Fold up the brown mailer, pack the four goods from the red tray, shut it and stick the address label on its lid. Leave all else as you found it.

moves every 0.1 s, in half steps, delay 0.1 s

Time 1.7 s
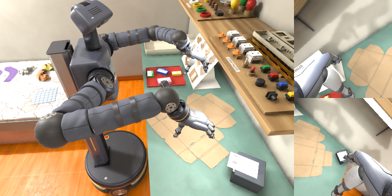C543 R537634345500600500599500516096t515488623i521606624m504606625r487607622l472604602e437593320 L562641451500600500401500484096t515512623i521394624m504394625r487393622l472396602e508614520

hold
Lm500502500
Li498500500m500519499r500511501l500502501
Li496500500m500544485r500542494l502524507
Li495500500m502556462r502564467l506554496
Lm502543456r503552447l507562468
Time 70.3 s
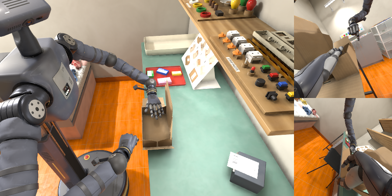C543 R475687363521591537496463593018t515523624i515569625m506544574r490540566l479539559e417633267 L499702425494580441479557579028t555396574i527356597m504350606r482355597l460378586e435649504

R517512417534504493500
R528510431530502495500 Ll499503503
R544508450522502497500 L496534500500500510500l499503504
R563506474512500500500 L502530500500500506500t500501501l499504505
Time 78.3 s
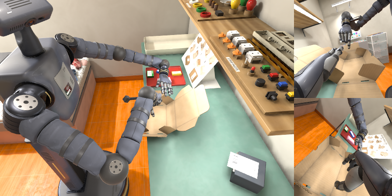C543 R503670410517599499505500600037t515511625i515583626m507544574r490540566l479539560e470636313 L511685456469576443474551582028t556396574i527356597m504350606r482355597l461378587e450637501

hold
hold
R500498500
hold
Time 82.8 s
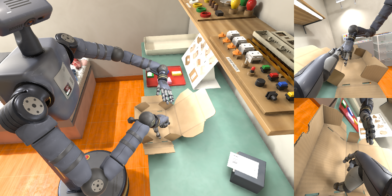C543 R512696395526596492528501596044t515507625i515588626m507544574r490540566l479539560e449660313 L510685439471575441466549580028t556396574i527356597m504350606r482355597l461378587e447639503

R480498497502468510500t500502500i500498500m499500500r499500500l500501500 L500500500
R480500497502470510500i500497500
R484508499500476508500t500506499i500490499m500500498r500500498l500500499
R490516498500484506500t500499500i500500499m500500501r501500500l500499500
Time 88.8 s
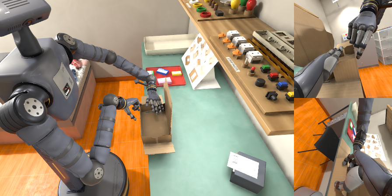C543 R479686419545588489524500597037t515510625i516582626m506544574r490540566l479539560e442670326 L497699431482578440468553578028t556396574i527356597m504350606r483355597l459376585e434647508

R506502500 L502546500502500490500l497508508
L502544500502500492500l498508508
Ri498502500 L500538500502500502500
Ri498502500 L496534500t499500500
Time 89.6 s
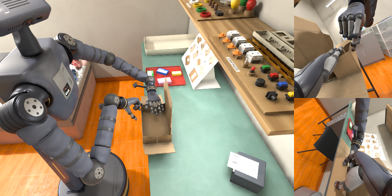C543 R480686418546588489524500597038t515510625i514583626m506544574r490540566l479539560e442669326 L499702431496581441478557579027t555395574i527356597m504350606r483355597l459379587e432649507

R474502437509480522500t500506500i501495500 Ll500504504
R479502417513476524500t500503500i501495500 L494530496m500501500
R489500408515474521500t500505500i501495500m500500499r500500499l500500499 L496532496m500497496l499504504
R495500406517474521500t500503500i500496500m501500500r500499500l500499500 L496530496m500496495
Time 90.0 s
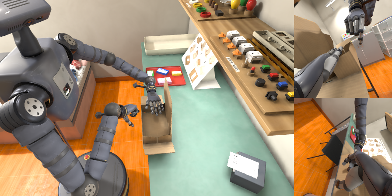C543 R474686404533594501509496600033t515514625i515579626m506544574r490540566l479539560e440665309 L499702431496580441477557579027t555396574i527356597m504352608r483355597l460378586e432649507

R499500404519476521500t500503500i500495500m501500500l500499500 L494530498l499504504
R505502404521480517500t500504500i500495500m500500501r500500501l500500501 Lt501501501l499504505
R508508402524486513500t500504500i500495500
R510514400528496505500t500504500i500497500
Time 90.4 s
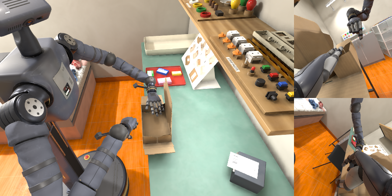C543 R473686384519596520493481598026t515518625i515574626m507544574r490540566l479539560e434648283 L499702431496580441477557579028t555396575i527356597m504350606r483355597l460376584e433649507

R514518399532502497500t500503499i500495499r500500499l500500499e414454441 L494530500m500501500l499505505
R517522403534504495500t500501500i500499500l500500499e409480463 Lt501501500m500497496l499506506
R517524405534504495500t500501500e421494481 L494530500500500512500l499506506
R519524405534504495500
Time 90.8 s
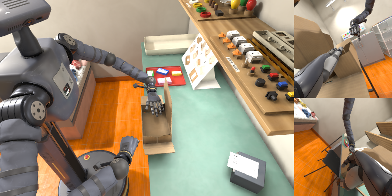C543 R476689363521588542494459591021t515521624i515571625m506544574r490540566l479539559e417637269 L499702430496580441477557579027t554396575i527356597m504351608r483355597l460378585e433649507

R523522413534504495500 Lt501501500l499505505
R536516435526502495500r500500501l500500501 Lt504501500
R553512460516500497500 Ll499504504
R574506485508500500500
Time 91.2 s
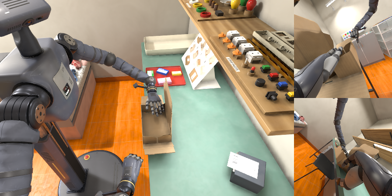C543 R480692347526577558494442581021t515521624i515572626m506544574r490540566l478539559e406641270 L499702430496580441477557579028t554396574i527356597m504350606r483355597l460379586e433649506

R584504503e561534532 L494530502500500508500t501501500
R588502509e569526534 L496526502500500502500
R584500511e567524536 L496522502500500496500t500501501l499503504
R567492518502500500500e555518530 L498518500502502492500t501501501
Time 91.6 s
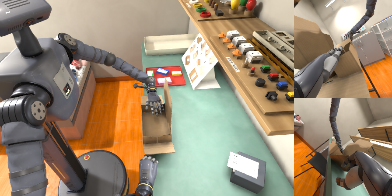C543 R500693346526575561494438579021t515521624i515572626m506544574r490540566l478539560e418649277 L500702430498581441478557579027t554395573i527356597m504350606r483355597l460379587e432649507

R545482524506500500500e539510523 L496516500502502490500t501501502
R521470531508500500500
R505466534510500502500 Lt502502502l500501502
R499478522 Lt503503502
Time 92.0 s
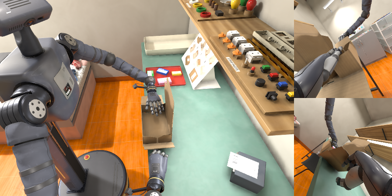C543 R508688352526572564494435576021t515521624i515572626m506544574r490540566l478539560e427652283 L500702431502581442482558580027t554395573i527356597m504350606r483355597l459381589e431649507

R500494508 Lt504503502m500501500l501501501
L496518500t504502502m500497496l501499499
Lt503502502m500496495
L494518500500500498500t503502502
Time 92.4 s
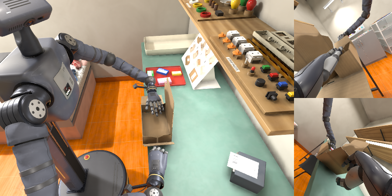C543 R508686353525571566494433574021t515521624i515572626m506544574r490540566l478539560e427652283 L501702431501581441482558580027t556396574i527356597m504352608r483355597l460380589e432649507

Lt503502502l500499499
Ll500499499
Ll500499498
R502502502 Lt502502502m500501500l501499498
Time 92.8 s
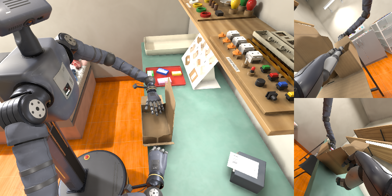C543 R507686353525571566494433574021t515521624i515572626m506544574r490540566l478539560e427652283 L501702431502581441481558579028t556396574i527356597m504350606r483355597l460378586e431649507

R502502502 Lm500497496
hold
hold
R502500502
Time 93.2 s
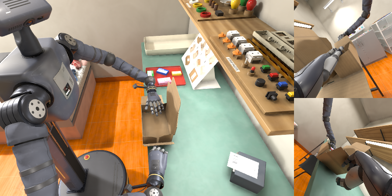C543 R508686354525571566494433574021t515521624i515572626m506544574r490540566l478539560e427652283 L500702431502581441481558579028t557397575i527356597m504351607r483355597l460377585e432649507

R501492514502500500500 L496518498500500494500
R501484528504500500500 L498518500500500492500t501501501
R499480534504500500500 Ll500501501
R499482534504500500500
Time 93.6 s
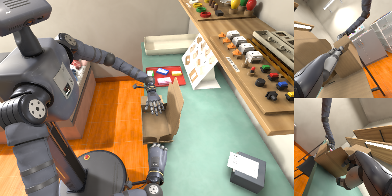C543 R507683357525570567494432573021t515521624i515572626m506544574r490540566l478539560e427653284 L501701431504581441483558579028t557396574i527356597m504350606r483355597l461377584e431649507

R500486542508500502500 Ll500501501
R500490548512500502500 Ll500501502
R500494542510500500500e503514514 L494522498500500506500
R499496530 L492526498501500514500t501502502l500500501
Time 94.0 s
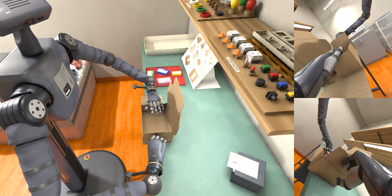C543 R507680367525565572494427568021t515521624i515571626m506544574r490540566l478539560e428655287 L501702431503581441482558579028t556396574i527356597m504350606r483355597l460377585e431649507

R501498522502500500500 L492530498499500516500l499500501
R503500518502500502500i500501500 L492532500499500518500t500501501l498501501
L494534504501498516500l497502502
R504502506 Lt501501501l496503503
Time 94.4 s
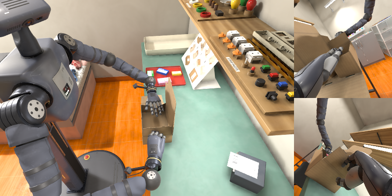C543 R506679371525564573494426567021t515521624i515571625m506544574r490540566l478539560e428657288 L499702429497581441479557579028t554396575i527356597m504350606r483355597l463374582e433650506

Lt501501501l496504504
hold
Lt501501500m500501500l495505505
Lm500497496
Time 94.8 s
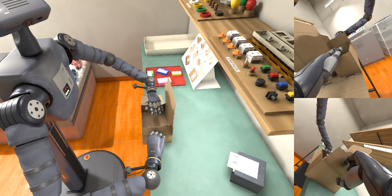C543 R506679371525564573494426567021t515521624i515571625m506544575r490540566l478539560e428657288 L499702429497581441479557580028t554396575i527356597m504350606r483355597l463375583e432649507

R508504504i499502500 Lt502500500m500496495l494504503
R510504506 Lt504501500l494505504
L498534508499498514500l494504502
Lt504502500l495505503
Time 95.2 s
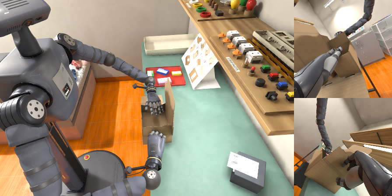C543 R506679371525564573494426567021t515521624i515571625m506544575r490540566l478539560e429657289 L499701429498581441479557580027t554396574i527356597m504350606r483355597l460376585e432649507

Ll495504502
Lm500501500l496504502
Lt504502501m500497496l496502500
R506504510i500502500 L498536508t505502501l496502500
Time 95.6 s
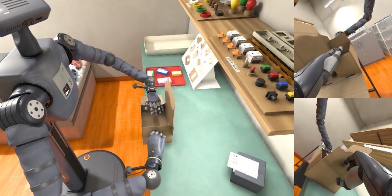C543 R506679371525564573494426567021t515521624i515572625m506544575r490540566l478539560e429657289 L499701429498581441479557580027t555396574i527356597m504351608r483355597l460377585e432649507

R505508526504500500500 Ll496501498
R504514542 Lt502501501
R504520544492500500500 Lt500501501l496501498
R503522540478500501500 Lt501502502l497501498
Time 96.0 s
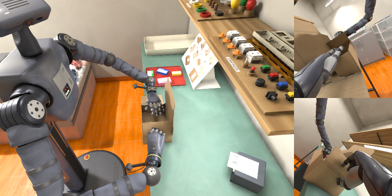C543 R506680375525562574494424565021t515521624i515571625m506544575r490540566l478539560e429659291 L499702430497581442478556580028t557396573i527356597m504350606r483355597l458376583e432650506

R501518530470500499500 Ll498501500
R503514518466500497500i500503501e529462475 L498526506t501502503l499502502
R502512512464500497500 L498520506498500504500l500502503
R502512510464500499500i500500501 L502514506498500502500l500502504e500498500
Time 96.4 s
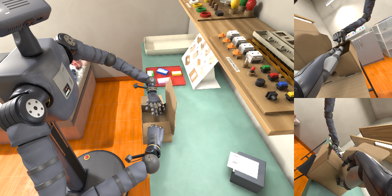C543 R506684381526577558493442581022t515521624i515574625m506544575r490540566l478539560e434655289 L499702430495581441477556579028t557396574i527356597m504350606r483355597l457376580e433649506

R502514510464500499500i500499500 L504508506498498500500l501502504
R504514510464500497500i501498500 L506504506498498500500l501502504
R502516506464500497500i501497500 Lt499500501m500501500
R502516502464500497500t500505500 L502506500t498500501m500497496l501502503
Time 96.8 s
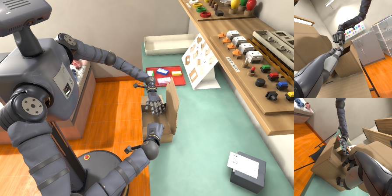C543 R506686382528589536492465593023t515521624i515574626m506544575r490540566l478539560e442646286 L500702431497581441477557579029t558398575i527356597m504350606r483355597l458377583e433648507

R502516500464500499500i500499500 Lt498499500m500496495l501502503
R502518502464500499500 Ll501502503
R502520508464500497500t500502499i501494499m500500499r500500499l501500499 Lt498499499l501502504
R502522508464500497500t500504498i501490498m500500497r500500497l501500497 Lt499499499l501503504
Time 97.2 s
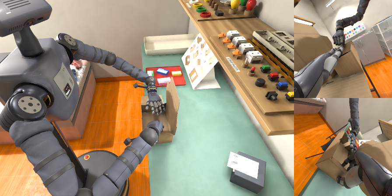C543 R506689382530595512491490599018t516526624i515574626m506544575r490540566l478539560e449641288 L500701430497581441477557579029t556397576i527356597m504350606r483355597l460378585e433649507

R502522508466502499500t500503499 Ll500502503
R502520504472502499500t500504499m500500497r500500497 Lm500501500l500501502
R502516500482500499500t500505499m500500497r500500497l500501498 Lm500497496
R502514498490500498500t501507499i501496500m500500497 Ll499501501
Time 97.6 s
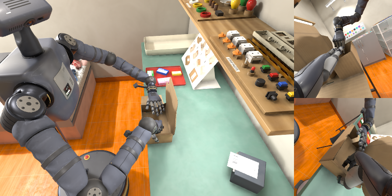C543 R506693382532594490492513599012t515528623i516566624m506544571r490540563l479539557e456641295 L500701430497581441478557579027t556396575i527356597m504351608r483355597l461377585e433649507

Rt501508499i500495500m500500497r500500497l500500498
Rt501509498i500494499m500500497l500500498
Rt502511498i501493499m500500497r500501498l500501498
Rt502512497i501492498m500500497r500501498l500501498 Ll498500500
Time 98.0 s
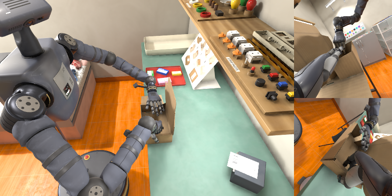C543 R506694381533594487493516598009t515530623i515563624m506544568r490540560l479540554e457641296 L500701430498581441478557579028t556396575i527356597m504350606r483355597l462378587e433648507

Rt502513496m500500497r500501498l500501498 Lt500500499
Rt502514496i501493498m500500497r499501498l500501498 Ll497500499
Rm500500497r499501498
Rl500501499 Ll497501500
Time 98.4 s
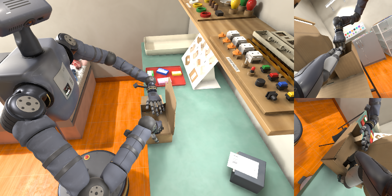C543 R506694381533594486493517598006t515531623i516560624m506546566r490541558l478541552e457641296 L500701430498581441478557579027t555396574i527356597m504350606r483355597l461377585e433648507

Rr500501499 Lt499500500
Ri500496499r500501499l500500499 Lt500500501l498500499
R500502502502498502500t503520493i501489496 Ll498500498
R502502502t504522493i502488496m500498499r500500501l501499501 Ll499500498
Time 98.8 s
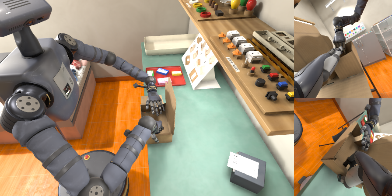C543 R506694381533594486493517598006t515532623i516559624m506546565r490542556l478542551e457641296 L500701430498581441478557579028t555396574i527356597m504350606r483355597l460378586e433648507

Rt504524491i502487495 Lt501500500l499500497
R502502500t504525491m500498500 Ll499499497
Rt504526489i501492497 Lt502501500l499499496
R502500502t504527489 Ll499500497
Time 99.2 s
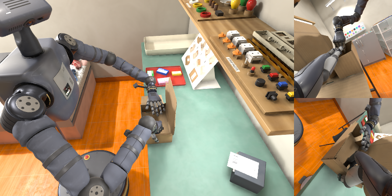C543 R506694381532594486492517598001t515533623i517552622m506546566r490542558l479541552e457641296 L500701430497581441477557579028t556396574i527356597m504350606r483355597l460377584e433649507

R502498502t505528488i502491497 Lt501501501
R502496502506500502500i502490496 Lt500500501m500501500l500500499
R502494502t505529487i502489495 Lm500497496l500499500
R502494502t506530486i502488494m500499499 Lm500496495l501500501
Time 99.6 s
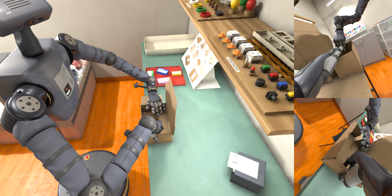C543 R506694381532594487492517598001t516534623i518553622m506547566r490542558l479541552e457641296 L500702430496581441476557579027t557396574i527356597m504352608r483355597l459377581e433648507

R502492502t506532485i502487494r500501499 Lt501501501l501500502
R502492502t506533484i502486493l500501499 Lt500501501
R500494502504500500500t506533483 Lt499501501l500501502
Rt506534482i503485492m500499499 Lt499500501l500501502
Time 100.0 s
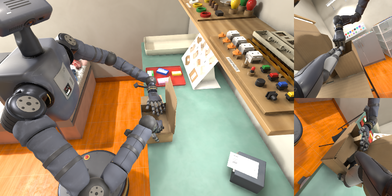C543 R507692381532594487492516598001t516534623i517552622m506548566r490543557l478541552e457640296 L501701430496580441476557579028t556396575i527356597m504350606r483355597l460376582e433648507

R500498500504500502500r500500499 Lm500501500l500501502
Lt499500500m500497496l500501502
R500498502 Lt499500500
Ll500501502
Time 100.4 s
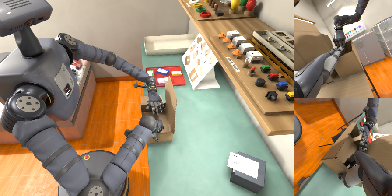C543 R507692381532594488492516598001t516535623i517553622m506549566r490543556l478542551e457640295 L501701430496580441477557579027t554396575i527356597m504351608r483355597l460376583e433648507

Rt507533483 Lt501500500l500502503
R500500502504500502500t506528487i502488495 Lt502500500
R500506500508500502500t506525489i502492496 Lt501500500
R500512500510500502500t505523491i501494498 Lt501500500l500502503
R500514500510500502500t505521491i500496498 Lt502501500
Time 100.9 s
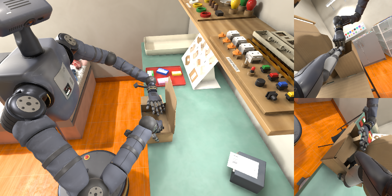C543 R507693381532594489492514599001t516534623i517553622m506549566r490543556l478542551e456641295 L501701430497581441477557579028t556396574i527356597m504350606r483355597l460377585e433648507

R500514500510500502500t505521492i500497499 Ll501502502
R502518498510500502500t505520492i500498499 Lt501501500
R500522498508500504500i499500500 Ll501500500
Lt499500500l500501501
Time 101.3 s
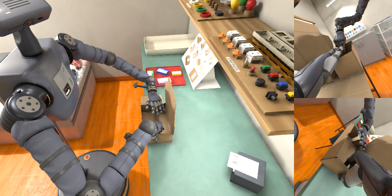C543 R507694381533594495492508599003t516533623i517552622m506549566r490543556l478542551e454641293 L500701431497581441477557579028t557397574i527356597m504350606r483355597l460378586e433648507

Rt505520493i499501500 Ll500501501
Rt501517494i502492496
Lm500501500
Lm500497496l499500501
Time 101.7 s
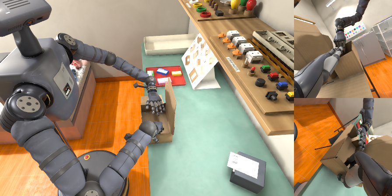C543 R507694381532595496492507599004t516532623i517553622m506549565r490543556l478542551e454642293 L500701431497581441477557579028t555396574i527356597m504350606r483355597l461378586e433649507

R500522496t502518495i501495498 Lm500496495
R500524496i500496499 Lt501500500
R500526496 Ll500503503
R500528496 Ll500504504
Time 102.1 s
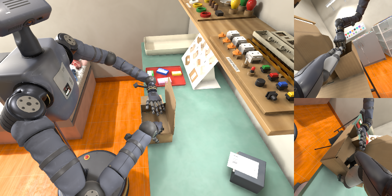C543 R507694381532595496492507599003t515531623i518551621m506549565r490543556l478542551e454642293 L500701431497581441477557579028t555396574i527356597m504350606r483355597l460377585e433648507

R500528496m500498500 Ll500503503
R500530496i501496498 Lm500501500l500500499
Lm500497496l500499498
Rt502519494 Ll500498498
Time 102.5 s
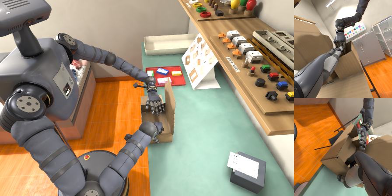C543 R507695382532595496492507599003t515531624i518550621m506549565r490543555l478542551e454642294 L500701431497581441477557579028t556396574i527356597m504350607r483355597l460379587e433649507

Ll500500501
R500528494 Ll500500501
Ll500501501
R500526496t501514496i500497499 Ll500500499
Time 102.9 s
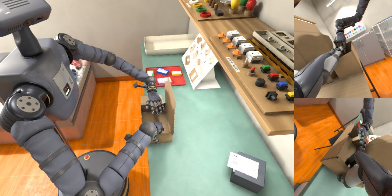C543 R507695382533594496492507599003t515531624i518550621m506549564r490543555l478542551e454642294 L500701430497580441477557579028t556396574i527356597m504350606r483355597l460377585e433649507

R500512498t500505499i500499500m500499500e500496496
R500496502t500499500i500501500m500500501 Ll501500500
R500494502t500498500i500502500 Lt499500500
R500494500504498500500t500498500i500503500r500500499 Ll500500501
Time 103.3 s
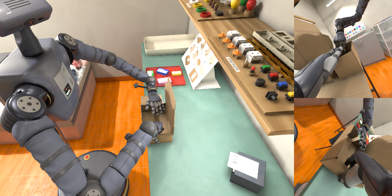C543 R507694382531595496492507599007t515528624i518552621m506549565r490543556l478542551e455641294 L500701430496580441477557579028t556396574i527356597m504350606r483355597l461376583e433649507

R500492498508500500500t500498499i500503500 Ll499501502
R500486498512500502500i500503500m500499500r500500501l500500501 Lt501500501l499502502
R500482496514500501500t500499500r500500501 Ll499502502
R502482496514500501500 Ll499501501
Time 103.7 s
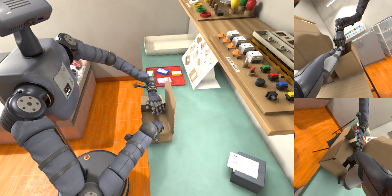C543 R506692382531595503491500600013t515525624i517558622m506548566r490543556l478542552e453641292 L500701430497581441477557579028t556396574i527356597m504350606r483355597l460376584e433649507

R502490498 Lt499500500m500501500l499502502
Lm500497496
Ri500496499 Lm500496495
Lt499500500
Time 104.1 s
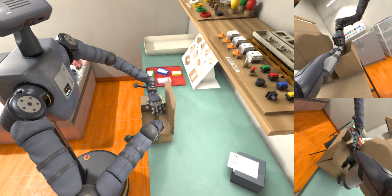C543 R506690382530595507492495600014t515524624i517559623m506548566r490543557l478542552e452640290 L500701430497581441477557579027t555396574i527356597m504352608r483355597l460378586e433649507

Rt500501499 Lt501501500
Rt501508499i499503501m500496508r500498509l501497507
R502504496t502518496i501494499m500496506r500498507l501498505 Lt503501500
R502508496t503527492i503483494m500497502r500499503l501499502 Lt504501500m500501500
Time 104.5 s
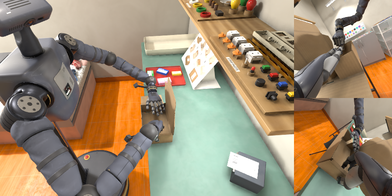C543 R507690382530595507492495600011t515526624i516560623m506545569r490541561l478540555e452640290 L500701430497581441477557579028t554396574i527356597m504350606r483355597l460378586e433648507

R502510498t501516495i502486495m500500497r500500497l501501498 Lm500497496l500501501
R502510500t501512496i500491496 Lt500500501
R500512498500498500500t501515495i500493497m500500497r500500497l500500498 Lt497500501
R500512498t502518494i501491496m500500497r500500497l500500498 Lt495499501l500500501
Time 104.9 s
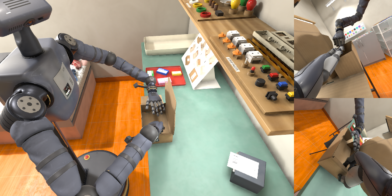C543 R507691381531595507492496600001t515533623i517553621m506545568r490541560l479540555e452640290 L500701430497581441477557579028t557397574i527356597m504350607r483355597l460378586e433648507

R502512498t503521492i503487494l500500498 Lt495499500
Rt503523491i503484491m500500498r499501498l500501498 Lt497499500
Rt503524490i503480489m500500498l500501498 Lt498499500l501500500
Rm500500498r500501499 Ll501501501
Rt503527488i503476487r500501499l500501499 Lt498499500
